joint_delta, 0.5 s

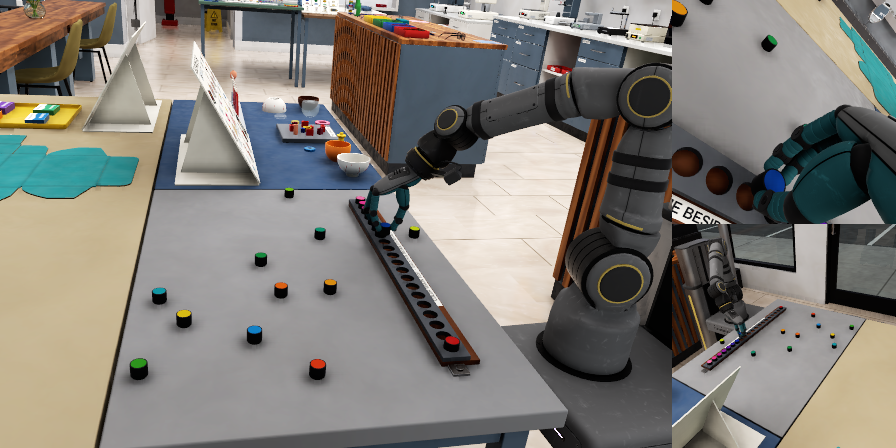R joints 18 -8 -37 123 31 37 -61, 328 -267 850, 0 -1 -100, 96 -27 0, 14, tips 13 24 104, 20 51 106, 5 51 105. Torso joints 363. Base. Camera 700 678 1280, -26 -88 -40, -97 25 7

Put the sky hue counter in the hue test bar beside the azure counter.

R501500500502500500499486t501509497i499493498m500496498 B500500500
